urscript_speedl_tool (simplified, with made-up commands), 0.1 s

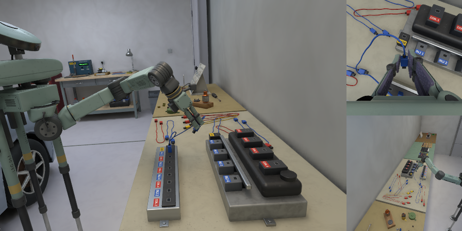R 70 294 864, 50 84 19, 37 -1 -93, 18. Base. Camera 447, -2 29 96, 100 8 0

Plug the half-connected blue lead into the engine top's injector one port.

speedl(in_tool([0.053, 0.057, -0.002, -0.29, 0.54, 0.36]), a=5)
rq_move(255)
set_base([0.000, 0.000, 0.00])
